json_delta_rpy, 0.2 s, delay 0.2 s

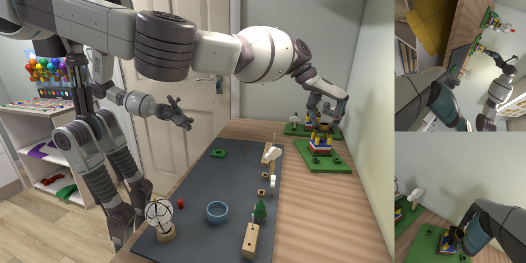R 870 50 131, 3 0 -100, 98 -22 2, 16, tips 22 33 153, 23 82 155, 9 56 78. L 319 127 146, 30 -72 62, -69 29 66, 119, tips 21 14 152, 30 -130 154, 6 -130 154. Base. Camera 632 -689 415, -26 88 -40, 96 25 -7

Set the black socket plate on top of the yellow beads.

{"right": {"position": {"x": -0.9, "y": -0.4, "z": -4.5}, "rotation": {"roll": -0.1, "pitch": -0.2, "yaw": 0.0}, "grip": 0.01}}
